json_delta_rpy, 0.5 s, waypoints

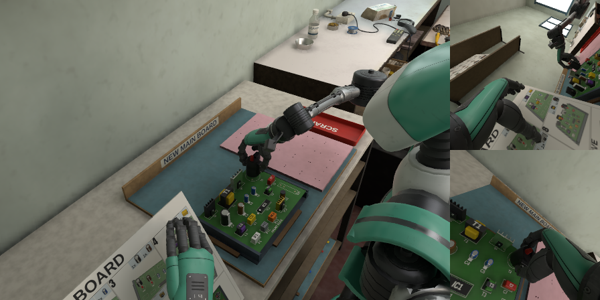R 506 -40 96, 4 0 -100, 100 1 4, 38, tips 16 21 124, 24 73 126, 6 74 126, -10 42 56, -22 42 51. L 396 362 220, 74 -33 -59, -27 65 -71, 96, tips 15 12 123, 21 -106 124, 4 -106 125, -13 -107 122, -28 -104 102. Base. Camera 106 604 765, 48 -61 -63, -80 -60 -3

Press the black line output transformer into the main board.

{"right": {"position": {"x": 0.7, "y": 0.1, "z": -7.4}, "rotation": {"roll": -1.5, "pitch": -0.5, "yaw": -0.4}, "grip": 0.24, "thumb": {"thumb_x": 1.6, "thumb_y": 28.7, "thumb_z": -8.0}, "index": {"index_x": -1.9, "index_y": -14.2, "index_z": -3.3}, "middle": {"middle_x": 0.6, "middle_y": -14.5, "middle_z": -4.3}, "ring": {"ring_x": -0.2, "ring_y": 0.2, "ring_z": -0.3}, "little": {"little_x": 0.4, "little_y": 0.0, "little_z": 0.0}}, "left": {"position": {"x": 0.0, "y": 0.2, "z": 0.0}}, "base": {"forward": -0.1, "left": 0.0, "turn_left": 0.0}}
